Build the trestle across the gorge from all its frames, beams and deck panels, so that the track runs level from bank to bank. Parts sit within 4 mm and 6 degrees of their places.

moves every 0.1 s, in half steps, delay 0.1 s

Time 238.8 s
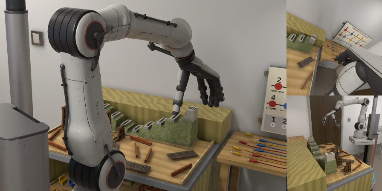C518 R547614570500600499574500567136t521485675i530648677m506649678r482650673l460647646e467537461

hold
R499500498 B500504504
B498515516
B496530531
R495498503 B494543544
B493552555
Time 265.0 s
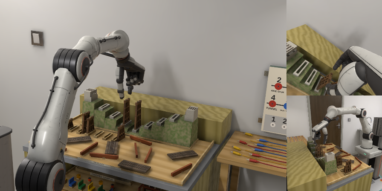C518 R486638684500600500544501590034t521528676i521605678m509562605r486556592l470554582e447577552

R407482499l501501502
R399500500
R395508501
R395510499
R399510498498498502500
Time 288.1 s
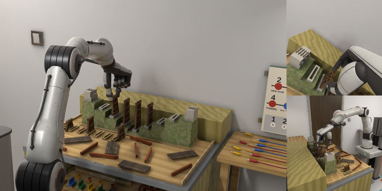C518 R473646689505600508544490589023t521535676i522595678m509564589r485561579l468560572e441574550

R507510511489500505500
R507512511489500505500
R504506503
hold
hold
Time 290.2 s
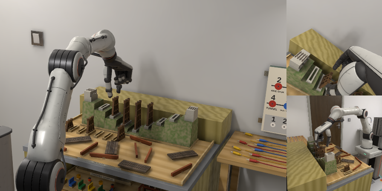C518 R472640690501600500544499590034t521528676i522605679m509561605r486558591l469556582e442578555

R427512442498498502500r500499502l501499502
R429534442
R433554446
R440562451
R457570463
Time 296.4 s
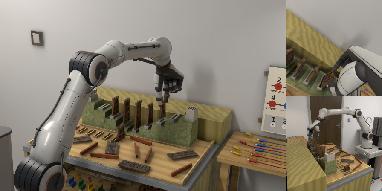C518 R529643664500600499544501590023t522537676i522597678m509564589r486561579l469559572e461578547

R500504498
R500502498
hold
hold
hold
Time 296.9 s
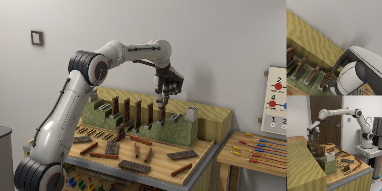C518 R529644664500600499544501590023t522537676i522597678m509564589r486561579l469559572e461577546

hold
hold
hold
R498498498
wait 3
R500500498500502500500
R500502498
R500504498
R500506498
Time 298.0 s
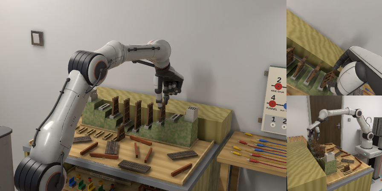C518 R529645665500600499544501590023t522537676i522597678m509564589r486561579l469559572e461577546

R500508498
R500510498
R500514498
R500514498
hold
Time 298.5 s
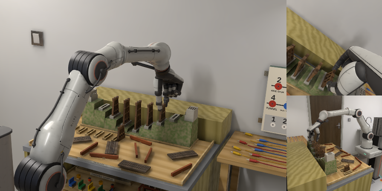C518 R529648665500600499544501590023t522537676i522597678m509564589r486561579l469559572e461578547

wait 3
Rt501510498i501490498
R500498498t500499500i500499500
Ri500501500
Rt500499500i500502500
Rt500499500i500502500
Rt500498500i500502500
Rt500494500i500505500m500499506r500497504l501498505
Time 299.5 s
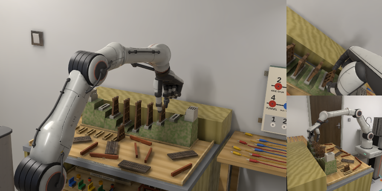C518 R529649664500600499544501590027t521534676i522599678m509564589r486561579l469559572e461578547

Rt500495500m500499508r500496505l500498504
Rm500499508r500497509l501497508
R498494498m500500509r500500506l501499504
R498486498m500500508r500500504
R498472498m500500506r500500503l500500502
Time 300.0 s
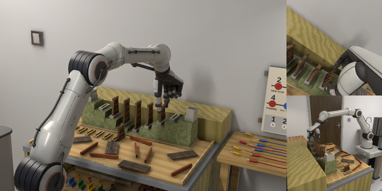C518 R529648665500600499544501590033t521529676i522604678m509562599r486558588l469556580e461578547

R494450497r500499504
R481434494r500500503l500500502
R454438489r500500503l501500502
R428450487500502500500l501500502
R409474483l501500502
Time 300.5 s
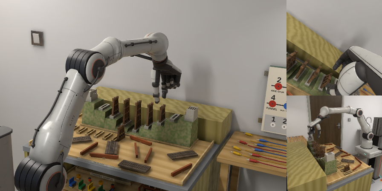C518 R524636664500600500544500590034t521528676i522604678m509562605r486557593l469556582e458575544

R401492480
R397504478498502500500
R399512480
R407534483
R424558485500500502500
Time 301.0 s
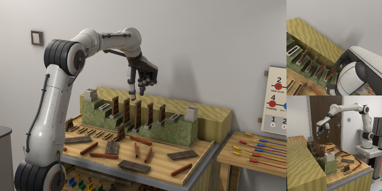C518 R498634659501600500546500589034t521528676i522604678m509562605r486557594l470556584e445566532

R444580487
R463588490
R479590494498502502500
R489580495
R496560497
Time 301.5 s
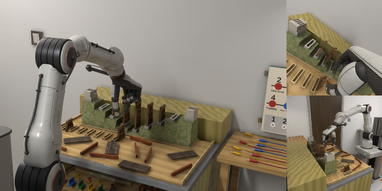C518 R483655657500600500547500588034t521528676i522604678m509562605r486557594l470556584e441565529

R500534496
R502512496
hold
R500498498
hold
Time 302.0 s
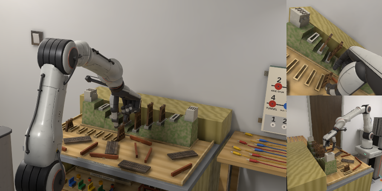C518 R483665656499600499547501588034t521528676i522604678m509562605r486557594l470556584e441566532

R500500498
R502508498500498500500
R502518496
R500524496
R500520498502500500500t500503500i500498500
R500512498t500505500i500496500
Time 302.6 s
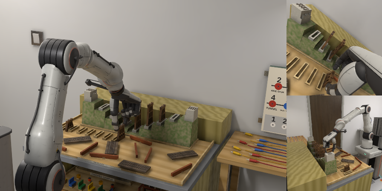C518 R483669656500600499546501589034t521528676i522604678m509562605r486557594l470556584e442566533

R500506498i500496500
Rt500504500i500496500
Rt500504500i500496500
Ri499496500
Rt500499500i499500500
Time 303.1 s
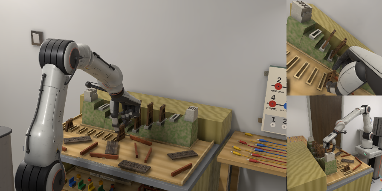C518 R483671656500600500546500589025t522535677i522599678m509562605r486557594l470556584e442566533

Rt500506499i500493499m500500499r500500498l500500499
Rt501514497i502486497m500499495r500500496l500500496
R502496496t502520495i503481495r500500496
R502490496t501519495m500500495r500500496l501501496
R500482498t501520495i502481495m500500495r500500496l501501497
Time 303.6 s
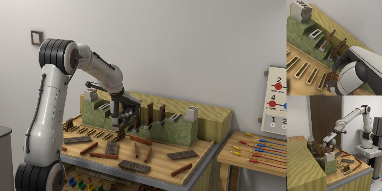C518 R483670656500600500546500589021t522536676i522597678m509561600r486557590l470556580e442566533

R500474498r500500496l501501497
R500472498m500500496r500501496l500501497
R500482498m500500496r500501496l500501497
R500492498
Rm500501496r499501496l500501497
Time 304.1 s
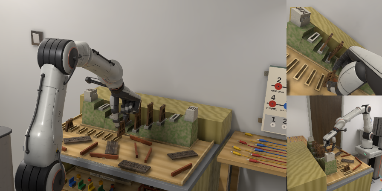C518 R483665656500600500546500589021t521537676i521597678m509562593r486558584l470558575e441566532

hold
hold
R500488498m500502498r500502498l500501499
R496474500
R487454508
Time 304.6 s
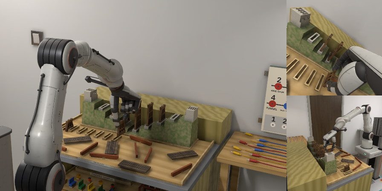C518 R483664656500600500546500589023t521537676i521597678m509564589r486560580l469559572e441566531

R474440515
R455436530500498500500
R437444542
R425456549500496500500
R422468554
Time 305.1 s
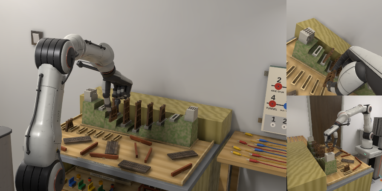C518 R471649665500600500546500589023t521537676i521597678m509565589r486560580l469560572e439566532

R429472559500498500500
R436470568500498500500
R463468577502496500500
R490470584
R516476579
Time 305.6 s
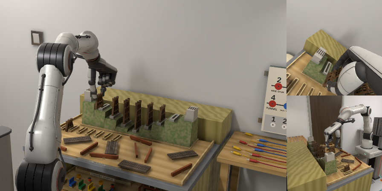C518 R456642684501600499543500590023t521537676i521597678m509565589r486560580l469560572e436572546

R528484565504498502500
R525496541
R517506522504498500500
R507516507
R504518500
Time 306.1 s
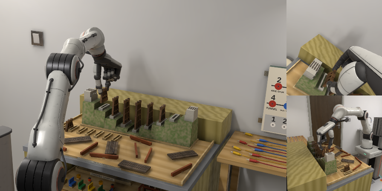C518 R460641697501600500542500591023t521537676i521597678m509565589r486560580l469560572e439583561

R502516496
R502510496
hold
R502498498
hold
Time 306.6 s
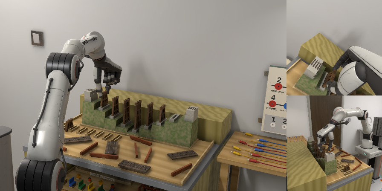C518 R460644697501600501542499591023t521537676i521597678m509565589r486560580l469560572e439582561

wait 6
R502500496500502500500
R502502496500504500500
R502504496
R502506498
R502508498
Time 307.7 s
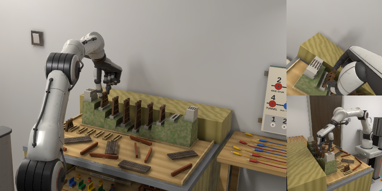C518 R460645697501600501543499590023t521537676i521597678m509565589r486560580l469560572e439582561

R500510496
R500512496
R502516498
R502508498
hold
